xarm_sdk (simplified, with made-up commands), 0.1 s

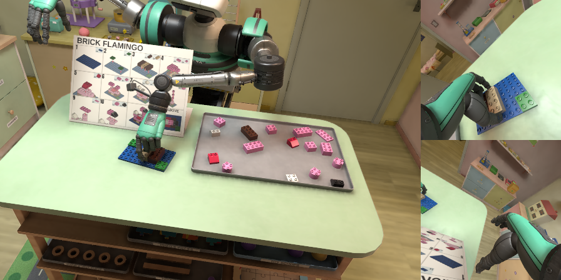R 497 -360 1106, 0 0 -100, 100 0 0, 96, tips 15 -12 123, 21 106 124, 4 106 125, -13 107 122, -28 104 102. L 612 -10 826, 0 0 -100, -100 0 0, 41, tips 15 -7 124, 16 -81 125, 6 -45 62, -10 -43 56, -22 -42 51. Base. Camera 1286 357 1499, -75 -18 -63, -29 95 7
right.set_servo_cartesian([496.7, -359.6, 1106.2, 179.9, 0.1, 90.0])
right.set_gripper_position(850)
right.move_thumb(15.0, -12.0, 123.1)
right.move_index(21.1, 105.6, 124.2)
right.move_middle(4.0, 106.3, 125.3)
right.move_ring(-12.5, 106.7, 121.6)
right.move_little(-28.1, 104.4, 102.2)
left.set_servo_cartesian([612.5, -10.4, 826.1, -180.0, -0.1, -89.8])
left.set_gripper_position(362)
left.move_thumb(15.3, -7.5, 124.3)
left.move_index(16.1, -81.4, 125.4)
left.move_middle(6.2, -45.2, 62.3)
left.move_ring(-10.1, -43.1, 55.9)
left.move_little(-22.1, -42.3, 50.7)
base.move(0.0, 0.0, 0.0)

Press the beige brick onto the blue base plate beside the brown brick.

right.set_servo_cartesian([497.0, -359.5, 1105.8, 180.0, 0.1, 90.0])
right.move_thumb(14.9, -12.0, 123.1)
left.set_servo_cartesian([612.4, -10.7, 826.1, -180.1, 0.0, -89.7])
left.set_gripper_position(382)
left.move_thumb(15.3, -6.0, 124.3)
left.move_index(16.1, -83.9, 125.4)
left.move_middle(6.2, -44.4, 62.9)
left.move_ring(-10.3, -43.4, 55.8)
left.move_little(-21.8, -42.3, 50.6)
base.move(-0.1, 0.0, 0.0)
